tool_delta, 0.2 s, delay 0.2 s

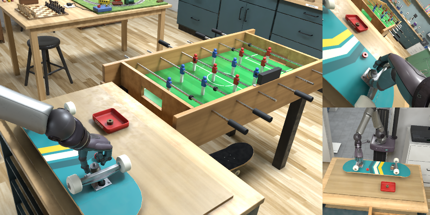R -160 672 762, 0 100 0, 61 0 79, 38, tips 15 20 125, 24 73 126, 6 73 126, -10 41 66, -22 40 59. Camera 774, 3 52 85, 100 -6 0

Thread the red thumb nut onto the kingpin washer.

R515517469500500469500t499500500i500501500m500501500r500500500l501500500
